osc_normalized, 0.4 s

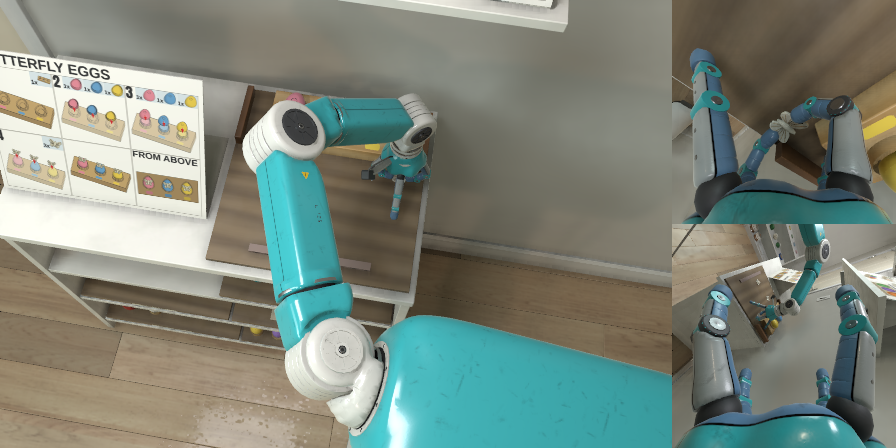R 426 -189 382, -9 95 -29, 90 20 38, 126, tips 0 -73 123, 72 0 123, 0 72 123, -72 0 123. L 506 251 31, -1 -1 -100, -9 100 -1, 22, tips 0 19 111, 85 0 117, 0 -17 111, -87 0 116. Base. Camera -126 234 1221, 39 9 -92, 26 -97 1

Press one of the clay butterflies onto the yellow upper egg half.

[0.000, 0.000, 0.000, 0.000, 0.000, 0.000, -1.00, 0.000, 0.000, 0.000, 0.000, 0.000, 0.000, 0.000, 0.000, 0.000, 0.000, 0.000, 0.000, 0.004, 0.000, 0.029, 0.000, 0.000, 0.000, 0.88, 0.000, 0.000, 0.000, 0.000, 0.000, 0.000, 0.000, 0.000, 0.000, 0.012, 0.000, 0.006, 0.000, 0.000, 0.000]
